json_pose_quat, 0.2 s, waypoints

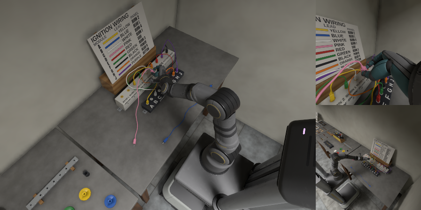R 572 -180 1073, 76 -3 -65, 20 -94 29, 1, tips 13 31 104, 14 50 105, 5 38 53. Base. Camera 136 379 1873, 31 -43 -85, -81 -59 1
{"arm": {"position": [0.572, -0.180, 1.073], "rotation": [0.088, 0.894, 0.155, 0.412], "gripper": 0.001, "thumb": [0.013, 0.031, 0.104], "index": [0.014, 0.050, 0.105], "middle": [0.005, 0.038, 0.053]}, "base": [0.000, 0.000, 0.000]}

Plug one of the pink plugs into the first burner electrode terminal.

{"arm": {"position": [0.610, -0.111, 1.072], "rotation": [0.080, 0.872, 0.006, 0.484], "gripper": 0.000, "thumb": [0.017, 0.054, 0.093], "index": [0.017, 0.028, 0.095], "middle": [0.005, 0.037, 0.053]}}
